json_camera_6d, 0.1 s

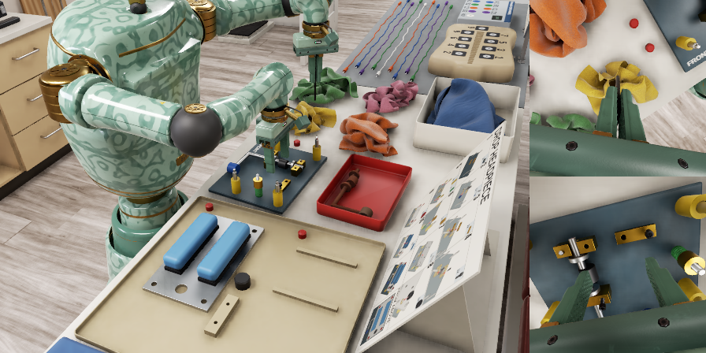R 32 -40 1228, 7 82 57, -49 53 -70, 64. L 137 -268 1345, 5 82 57, -99 13 -11, 4. Base. Camera 737, -6 -82 -57
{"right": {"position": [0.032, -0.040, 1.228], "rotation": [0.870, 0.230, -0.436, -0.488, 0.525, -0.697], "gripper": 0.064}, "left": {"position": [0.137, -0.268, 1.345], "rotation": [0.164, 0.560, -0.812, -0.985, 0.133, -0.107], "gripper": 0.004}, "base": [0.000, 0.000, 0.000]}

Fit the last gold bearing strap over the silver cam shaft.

{"right": {"position": [0.042, -0.013, 1.205], "rotation": [0.869, 0.229, -0.438, -0.489, 0.523, -0.698], "gripper": 0.064}, "left": {"position": [0.137, -0.268, 1.346], "rotation": [0.164, 0.560, -0.812, -0.985, 0.133, -0.107], "gripper": 0.000}, "base": [0.000, 0.000, 0.000]}
